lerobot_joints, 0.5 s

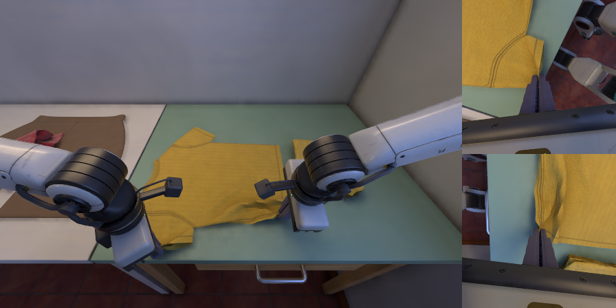R joints 120 28 -129 129 -96 57 4, 374 -121 828, 21 1 -98, 98 5 21, 3. L joints 105 51 -113 143 -93 76 36, 272 178 830, 1 0 -100, -82 -57 -1, 3. Torso joints 289. Base. Head 3 45. Camera 149 4 1261, 71 4 -71, 5 -100 0
{"right_j1.pos": 120.1, "right_j2.pos": 28.4, "right_j3.pos": -128.5, "right_j4.pos": 129.1, "right_j5.pos": -96.1, "right_j6.pos": 56.7, "right_j7.pos": 4.4, "right_grip.pos": 2, "left_j1.pos": 105.1, "left_j2.pos": 50.6, "left_j3.pos": -112.5, "left_j4.pos": 142.7, "left_j5.pos": -92.9, "left_j6.pos": 76.0, "left_j7.pos": 35.6, "left_grip.pos": 3, "t1.pos": 289.1, "forward.pos": 0.0, "left.pos": 0.0, "turn_left.pos": 0.0, "pan.pos": 3.0, "tilt.pos": 45.0}

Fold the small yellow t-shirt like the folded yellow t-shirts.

{"right_j1.pos": 120.0, "right_j2.pos": 28.4, "right_j3.pos": -128.5, "right_j4.pos": 129.0, "right_j5.pos": -96.0, "right_j6.pos": 56.7, "right_j7.pos": 4.2, "right_grip.pos": 1, "left_j1.pos": 105.1, "left_j2.pos": 50.6, "left_j3.pos": -112.5, "left_j4.pos": 142.5, "left_j5.pos": -92.7, "left_j6.pos": 76.0, "left_j7.pos": 35.4, "left_grip.pos": 0, "t1.pos": 289.1, "forward.pos": -2.8, "left.pos": 0.0, "turn_left.pos": 0.0, "pan.pos": 3.0, "tilt.pos": 45.2}
